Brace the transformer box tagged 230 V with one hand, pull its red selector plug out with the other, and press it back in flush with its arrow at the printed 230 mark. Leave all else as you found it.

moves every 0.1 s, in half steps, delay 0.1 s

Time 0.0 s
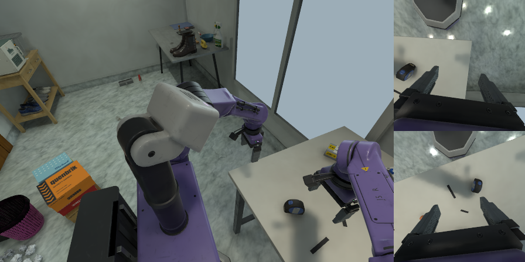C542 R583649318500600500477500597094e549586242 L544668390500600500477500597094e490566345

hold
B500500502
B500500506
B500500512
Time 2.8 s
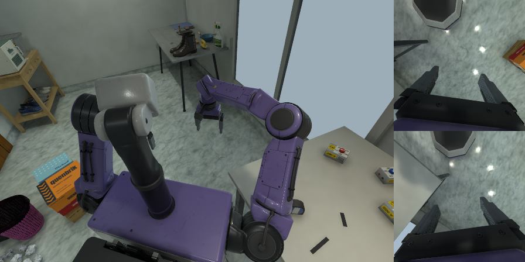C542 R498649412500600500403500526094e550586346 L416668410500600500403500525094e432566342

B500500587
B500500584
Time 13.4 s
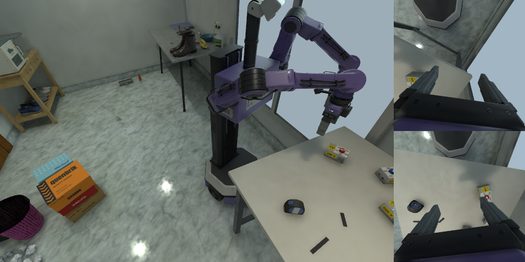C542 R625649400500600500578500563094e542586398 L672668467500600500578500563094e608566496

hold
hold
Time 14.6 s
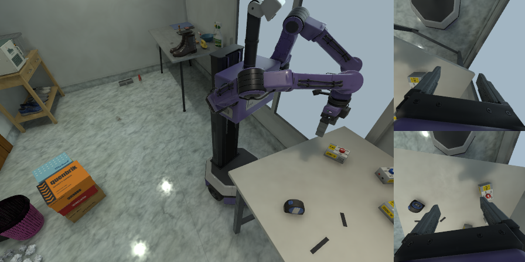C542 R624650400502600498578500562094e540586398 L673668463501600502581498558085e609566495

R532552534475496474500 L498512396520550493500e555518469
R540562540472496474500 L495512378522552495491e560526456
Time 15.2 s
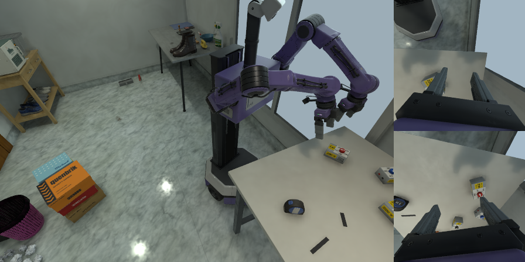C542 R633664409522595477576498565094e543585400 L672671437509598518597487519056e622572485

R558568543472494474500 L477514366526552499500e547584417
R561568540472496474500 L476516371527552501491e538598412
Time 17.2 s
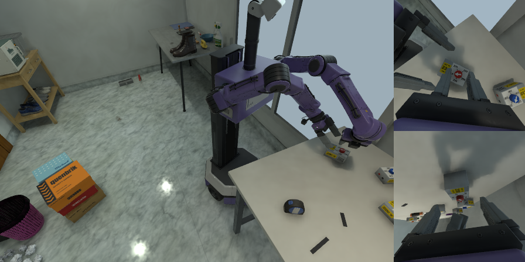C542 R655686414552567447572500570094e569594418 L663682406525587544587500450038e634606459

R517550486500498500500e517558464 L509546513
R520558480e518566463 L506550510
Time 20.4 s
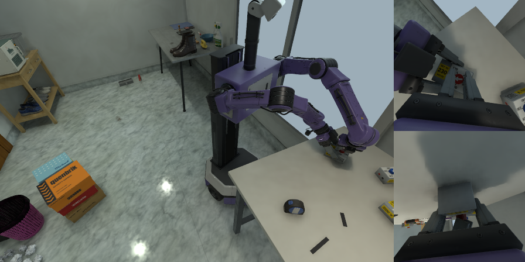C542 R662701407552567447571500571064e573612409 L665693408525587543587500450023e636609459

L498472501500488500500
L498484501500476500500
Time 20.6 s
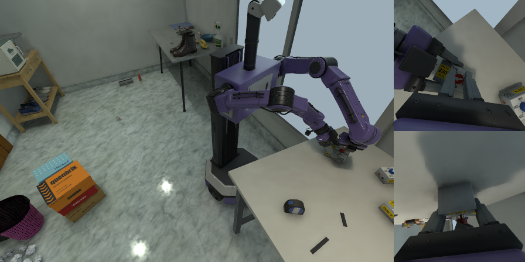C542 R662701407552567447571500571064e573612409 L665690408525587543587500450023e636608459

L498492501500456500500
L496498501500442500500
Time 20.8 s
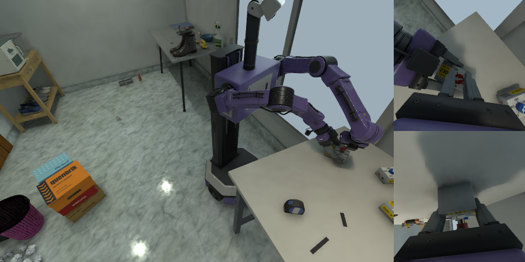C542 R662701407552567447571500571064e573612409 L664688408522587545590500457023e636609459

L496500501500430500500
L493500501500426500500
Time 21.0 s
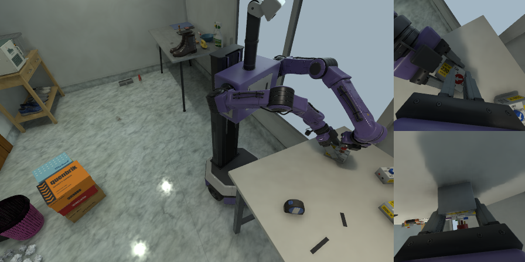C542 R662701407552567447571500571064e573612409 L664688408516587547595500468023e637610458

L494500500500424500500
L494500500501424502500
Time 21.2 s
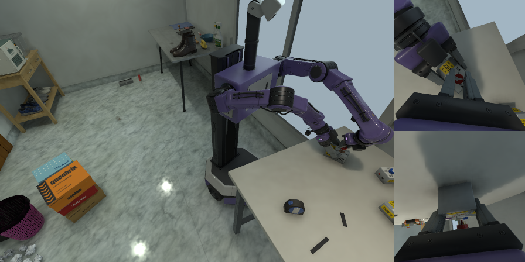C542 R662701407552567447571500571064e573612409 L664688408507587549599500488023e638614458

L494502500501424502500
L494502500501424502500
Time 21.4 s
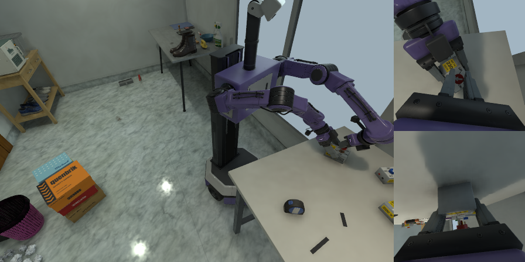C542 R662701407552567447571500571064e573612409 L663688408493587549599500514023e641619458

L493502498500424500500
L495500497500424500500
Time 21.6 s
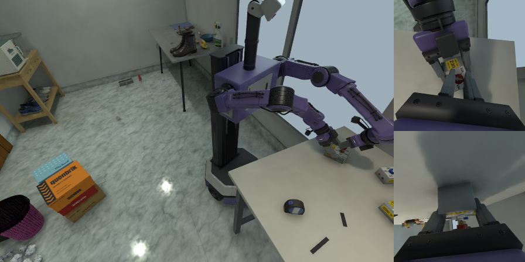C542 R662701407552567447571500571064e573612409 L663688408486587548596500529023e642620458

L496500495500424500500
L496500495500424500500
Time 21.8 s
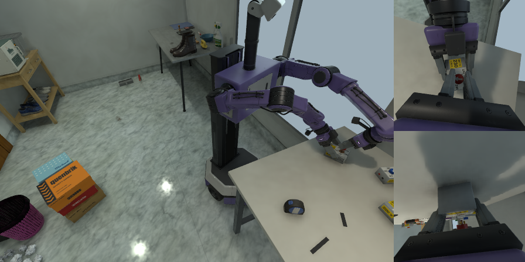C542 R662701407552567447571500571064e573612409 L662688408476587544588500548023e644620459

L498500494500424500500
L498502494498424501500
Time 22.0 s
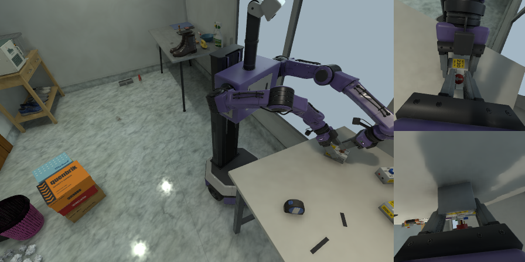C542 R662701407552567447571500571064e573612409 L662688408468587538575499566023e646618461

L498502494498426501500
L498504494498426501500
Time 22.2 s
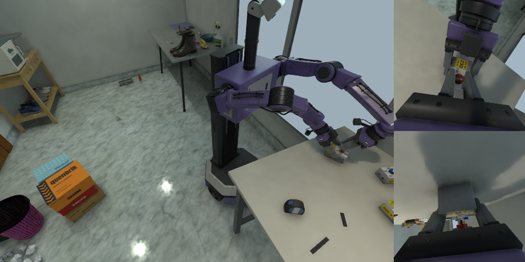C542 R662701407552567447571500571064e573612409 L661688407459587528556500583023e649614464

L499502493500426500500
L500504494500424500500
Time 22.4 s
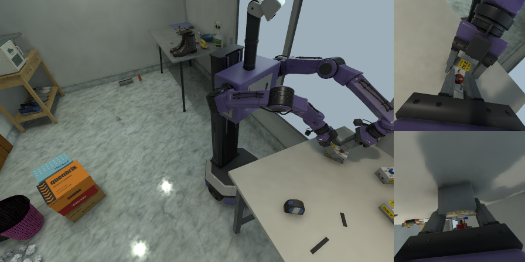C542 R662701407552567447571500571064e573612409 L661688407455587521543500590023e650612465

L502502493500424500500
L502504493500424500500
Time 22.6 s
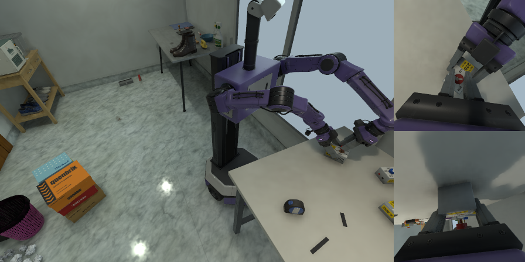C542 R662701407552567447571500571064e573612409 L661688406451587512523500597023e651607467

L502502493500424500500
L502504493500426500500
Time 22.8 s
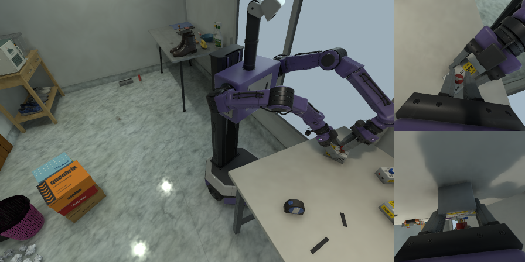C542 R662701407553567447571500571064e573612409 L661689406450587501502500600023e651603470

L503502495500436500500
L505502496500450500500
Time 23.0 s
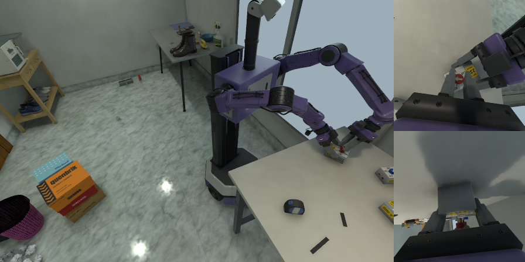C542 R662701407553567447571500571064e573612409 L661689405451587491481500598023e651599472

L503502497500468500500
hold
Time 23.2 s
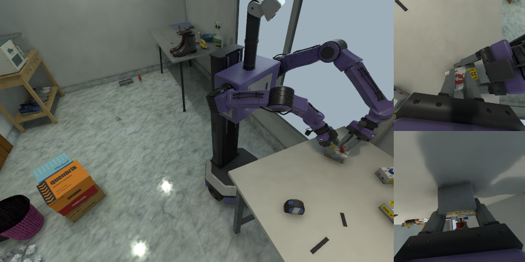C542 R662701407553567447571500571064e573612409 L661689405453587483466500594023e650596474

hold
hold
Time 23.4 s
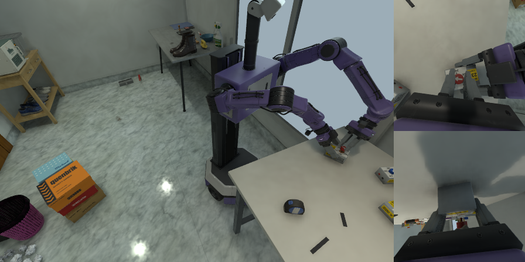C542 R662701407553567447571500571064e573612409 L661689405454587480459500591023e650595475

hold
hold
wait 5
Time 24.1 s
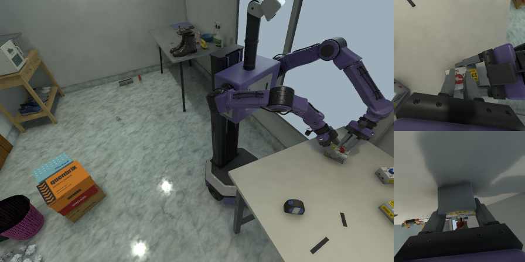C542 R662701407552567447571500571064e573612409 L661689405454587480459500591023e650594475

L500504500
L503508500
L503514500
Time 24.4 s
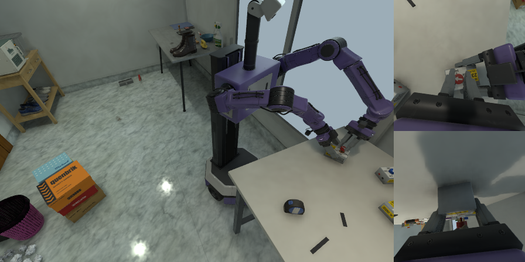C542 R662701407552567447571500571064e573612409 L661689405454587480459500591023e650594475

L503518500
L500520500
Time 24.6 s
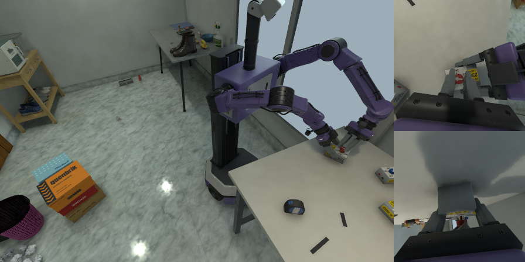C542 R662701407552567447571500571064e573612409 L661690405454587480459500591023e650595475

L500522500
L500524500
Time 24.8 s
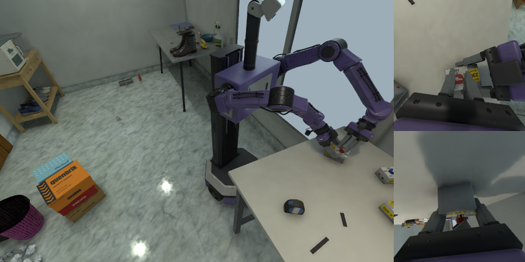C542 R662701407553567447571500571064e573612409 L662692405454587479459500591023e650596474

L500528500500500500500
L500528500
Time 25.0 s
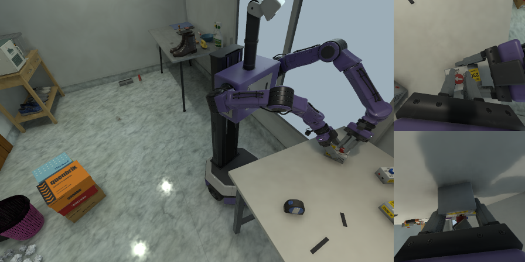C542 R662701407553567447571500571064e573612409 L662693405454586479459500591023e651597474

L500526500
L500522500
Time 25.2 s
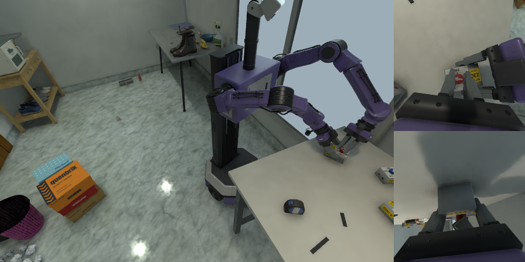C542 R662701407553567447571500571064e573612409 L662693405454586479459501591023e651597474

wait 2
L500516500
L500510500
L500504500
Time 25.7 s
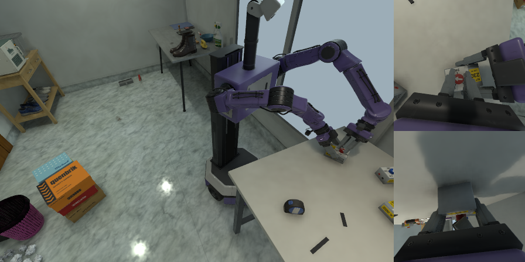C542 R662701407553567447571500571064e573613409 L662693405454586479459501591023e651597474

L500498500
L500496500
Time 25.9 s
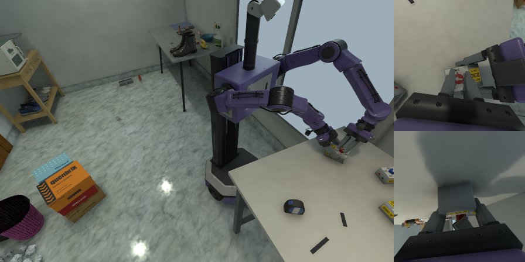C542 R662701407553567447571500571064e573612409 L662693405454586479459501591023e651597474

hold
hold
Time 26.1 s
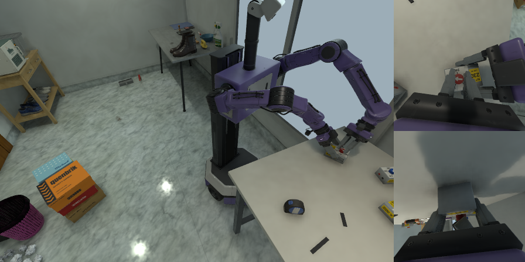C542 R662701407553567447571500571064e573612409 L662693405454586479459500591023e651596474

hold
R500502500500500500530 L500498500500500500515
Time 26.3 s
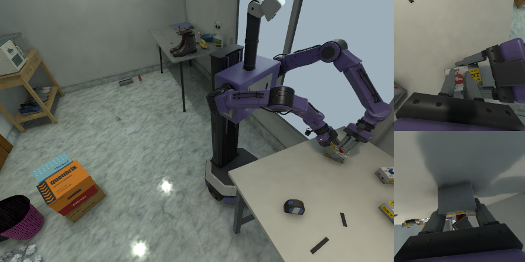C542 R662701407553567447571500571064e573612409 L662693405454587479459500591023e651596474

R500500500 L500500500
R500496500
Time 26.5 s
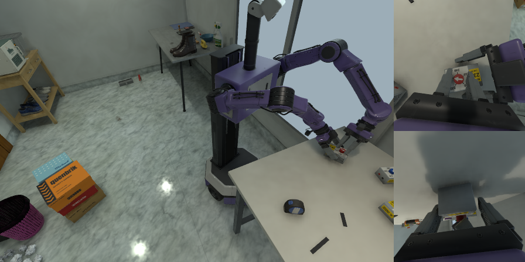C542 R662701407552567447571500571094e573612409 L662693405455587479459500591038e651596474

R498494501 L500502503
R494488505 L498494501
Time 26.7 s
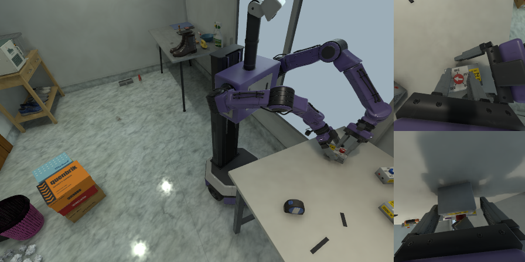C542 R662701407553567447571500571094e573612409 L662693405454587479459500591038e651596474

R491478511 L500484500
R480458520 L501468502
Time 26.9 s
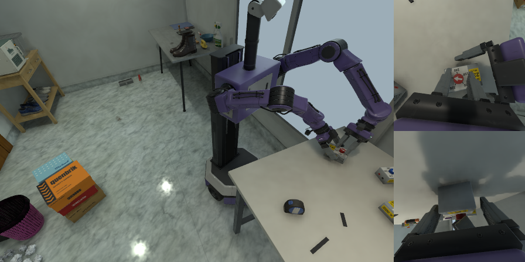C542 R661700408553567447571500571094e573611409 L662692405454587479459500591038e651596475

R469438529 L505452503500500500509
R463420537 L512434508
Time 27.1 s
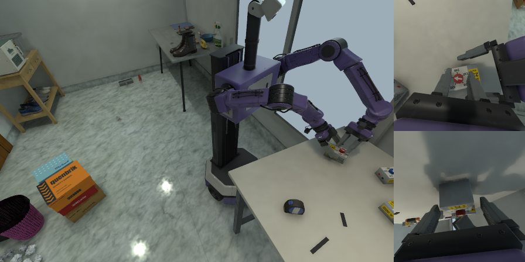C542 R660697409553567447571500571094e572610409 L662690405454587479459500591038e650595475

R458410544 L520424511500500500511
R458406544 L527416513
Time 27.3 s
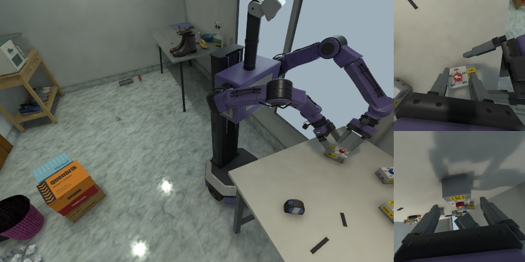C542 R657691412553567447571500571094e570604409 L663685405454587479459500591056e650593476

R457410542 L531418515
R465424536 L529432512
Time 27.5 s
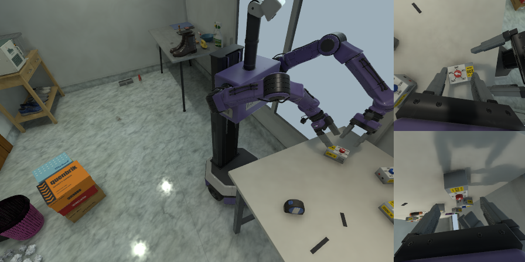C542 R654683416553567447571500571094e567599410 L665678407455587479459500591056e650590479

R473444526 L521450509
R486466515 L512472505
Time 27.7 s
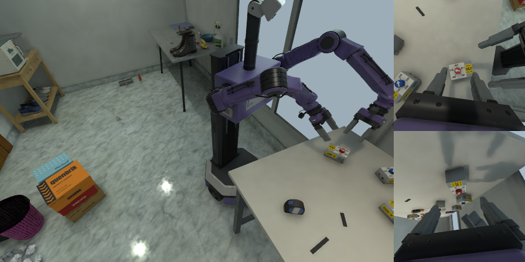C542 R651677419553567447571500571094e564594410 L667673408455587479459500591056e650588481

hold
hold
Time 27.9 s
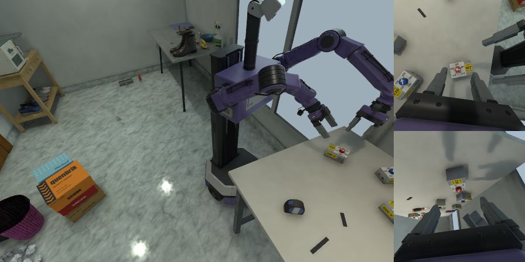C542 R650674420553567447571500571094e562591411 L668670408455587479459500591056e650587482

hold
hold
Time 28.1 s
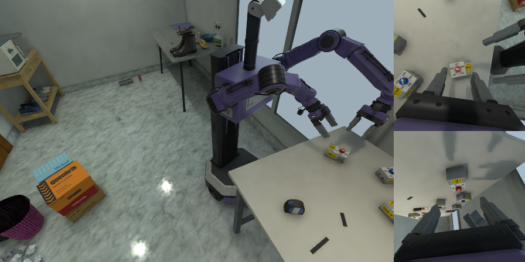C542 R650674420553567447571500571094e562591411 L668670408454587479459500591056e650587482

R498500501
hold
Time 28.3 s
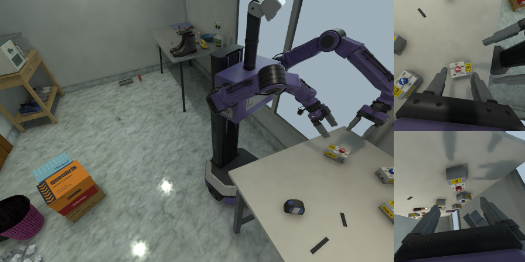C542 R650674420553567447571500571094e562591411 L668670408454587479459500591056e650587482

L500500500
hold
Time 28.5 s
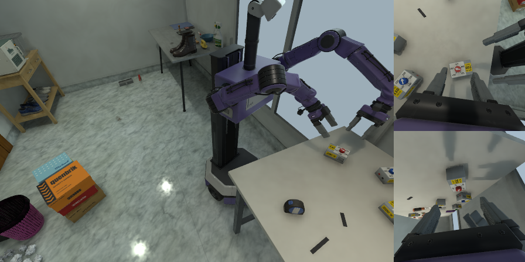C542 R650674420553567447571500571094e562591411 L668670408454587479459500591056e650587482

hold
hold
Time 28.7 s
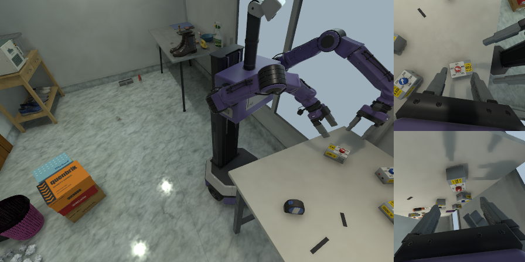C542 R650674420553567447571500571094e562591411 L668670408454587479459500591056e650587482

done
